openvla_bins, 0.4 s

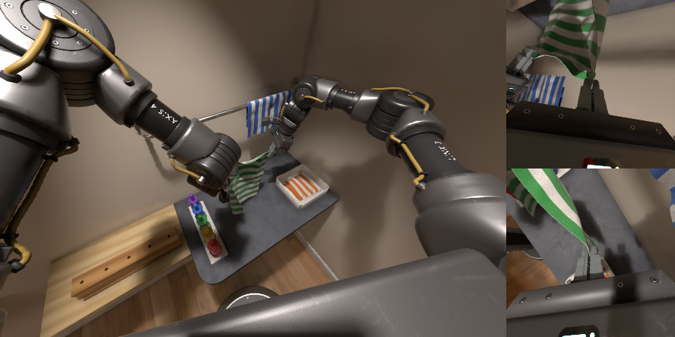R 74 -62 719, -37 65 67, -19 -76 62, 2. L -100 -25 586, 0 -21 98, -100 0 0, 2. Base. Head -11 49. Camera 773, 0 -66 -75

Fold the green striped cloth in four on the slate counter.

134 110 110 146 118 92 0 126 136 133 125 131 131 1 128 128 128 128 128
